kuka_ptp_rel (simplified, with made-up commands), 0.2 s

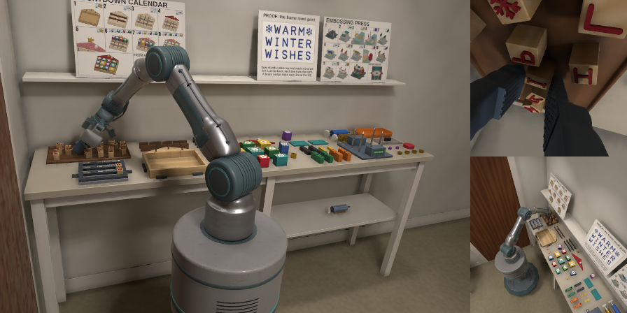R joints -37 44 85 51 35 -94, 549 529 31, 6 60 -80, -100 -1 -9, 26. Torso joints 39. Base. Camera -867 211 609, 90 -21 -38, -19 -98 9

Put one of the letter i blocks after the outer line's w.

PTP_REL {A1 0.09, A2 0.19, A3 -0.26, A4 -0.10, A5 0.29, A6 -0.12}
GRIP(17.4)
